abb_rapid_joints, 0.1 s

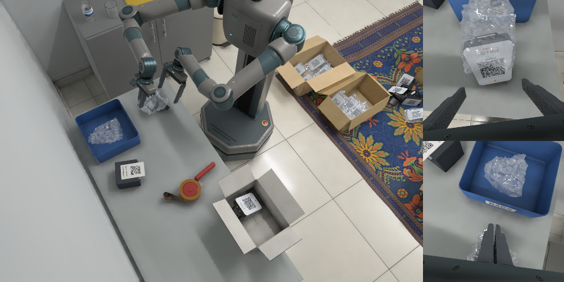R joints 75 42 -79 107 -120 88 74, 670 -238 143, 33 -6 -94, -19 -98 0, 2. L joints 74 -10 -99 101 -135 94 103, 497 -207 80, 47 -7 -88, -15 -99 0, 126. Torso joints 794. Base. Camera 1224 595 1624, -37 -25 -89, -61 79 4
T_ROB_R: MoveAbsJ [74.7,42.5,-79.5,106.8,-119.9,87.6,73.6], vmax, fine, tool0;
T_ROB_R: g_MoveTo 1.9;
T_ROB_L: MoveAbsJ [73.7,-9.7,-99.4,100.8,-135.0,93.7,103.3], vmax, fine, tool0;
T_ROB_L: g_MoveTo 125.5;
Set_torso [794.5];
Set_base [0.0,0.0,0.0];

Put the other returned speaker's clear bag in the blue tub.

T_ROB_R: g_MoveTo 0.0;
T_ROB_L: MoveAbsJ [71.7,-10.5,-102.3,95.1,-139.8,90.3,103.6], vmax, fine, tool0;
Set_base [0.0,0.2,0.0];
